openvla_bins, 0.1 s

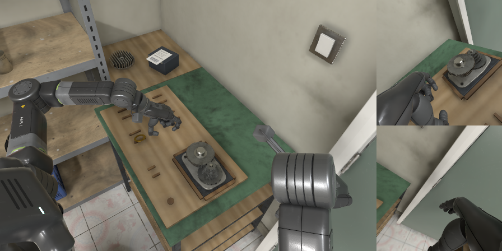R 235 153 527, -2 66 76, 89 -33 31, 96, tips 15 -12 123, 21 106 124, 4 106 125, -13 107 122, -28 104 102. L -83 26 927, 5 73 68, -95 25 -20, 30, tips 16 -16 110, 16 -79 112, 6 -43 74, -10 -40 66, -22 -40 59. Base. Camera 842, 2 -65 -76

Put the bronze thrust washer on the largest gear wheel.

128 128 128 128 128 128 255 128 128 128 128 128 128 128 128 128 128 128 128 128 128 128 113 127 137 125 129 127 65 128 137 129 127 118 130 128 128 130 127 128 129 128 128 129 128 128 128
